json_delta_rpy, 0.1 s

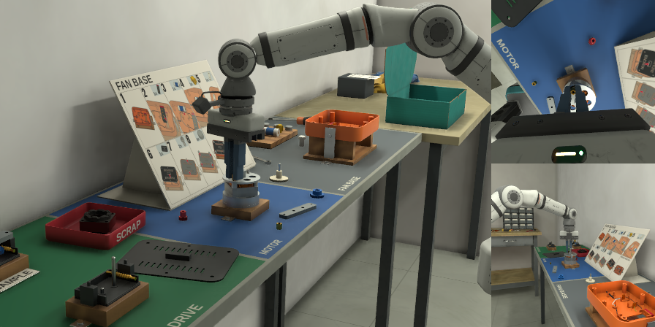R 553 478 90, 0 0 -100, 100 0 0, 9. Camera -414 1533 498, 64 -72 -26, -74 -67 2

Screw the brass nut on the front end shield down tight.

{"arm": {"position": {"x": 0.3, "y": 0.1, "z": -0.1}, "rotation": {"roll": 0.0, "pitch": 0.0, "yaw": -7.5}, "grip": 0.00}}
